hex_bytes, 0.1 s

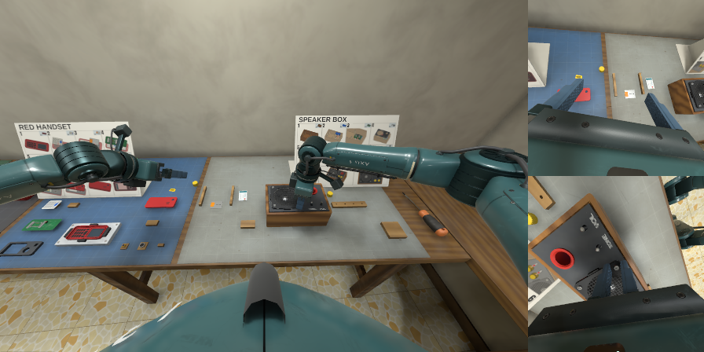R 122 468 370, -2 100 -2, -30 -2 -95, 17. L -296 353 397, 19 71 67, 97 -3 -25, 110. Base. Head 0 43. Camera 571, 0 68 73, 100 0 0

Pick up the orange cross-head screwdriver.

8128017A980881D7CBD77800800800800800800000800800800800800
